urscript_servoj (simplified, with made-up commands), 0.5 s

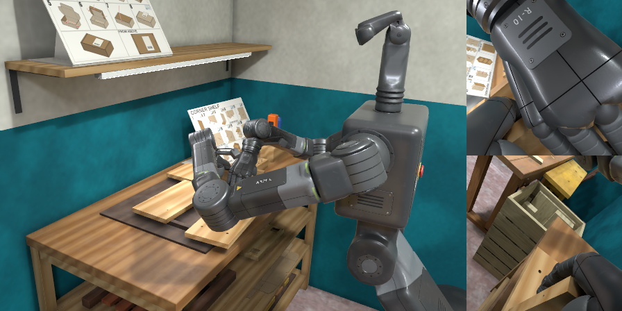R joints 49 29 -47 106 79 -84 -34, 396 -43 128, 0 0 -100, -6 100 0, 35, tips 15 21 124, 21 72 125, 4 72 125, -12 72 122, -27 74 109. L joints 65 16 -61 81 81 -73 -33, 487 -40 129, 0 0 -100, -5 100 0, 35, tips 15 -21 124, 21 -72 125, 4 -72 125, -12 -73 122, -28 -74 109. Torso joints 314. Base. Camera -106 1038 689, 43 -84 -34, -88 -47 3
right: servoj([0.8608, 0.5031, -0.8217, 1.8553, 1.3751, -1.4716, -0.5923])
right: rq_move(162)
right: set_thumb([0.015, 0.021, 0.124])
right: set_index([0.021, 0.072, 0.125])
right: set_middle([0.004, 0.072, 0.125])
right: set_ring([-0.012, 0.072, 0.122])
right: set_little([-0.027, 0.074, 0.109])
left: servoj([1.1350, 0.2792, -1.0726, 1.4056, 1.4054, -1.2654, -0.5789])
left: rq_move(161)
left: set_thumb([0.015, -0.021, 0.124])
left: set_index([0.021, -0.072, 0.125])
left: set_middle([0.004, -0.072, 0.125])
left: set_ring([-0.012, -0.073, 0.122])
left: set_little([-0.028, -0.074, 0.109])
set_torso([0.314])
set_base([0.000, 0.000, 0.0000])

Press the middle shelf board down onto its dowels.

right: servoj([0.8359, 0.5056, -0.8315, 1.8425, 1.3585, -1.4491, -0.6174])
right: rq_move(160)
left: servoj([1.1116, 0.2777, -1.0799, 1.3932, 1.3939, -1.2451, -0.5983])
left: rq_move(160)
left: set_middle([0.004, -0.071, 0.125])
set_base([0.000, 0.000, 0.0001])
